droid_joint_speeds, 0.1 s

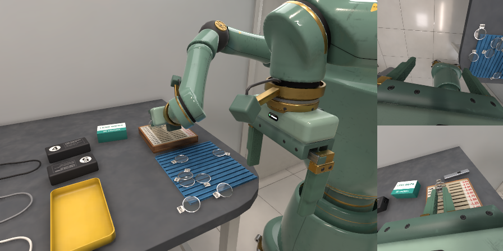R joints 126 3 -130 77 141 -146 23, 615 -219 79, 12 -89 -44, -99 -14 0, 13. L joints 132 44 -101 104 145 -113 95, 533 211 136, 0 0 -100, 0 -100 0, 110. Torso joints 155. Camera 752 435 358, -30 -86 -42, -94 33 -1

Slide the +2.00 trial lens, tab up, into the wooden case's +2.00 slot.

[-0.03, -0.02, -0.01, -0.07, 0.00, -0.01, -0.03, 0.90, 0.00, 0.00, 0.00, 0.00, 0.00, 0.00, 0.00, 0.00, 0.000]
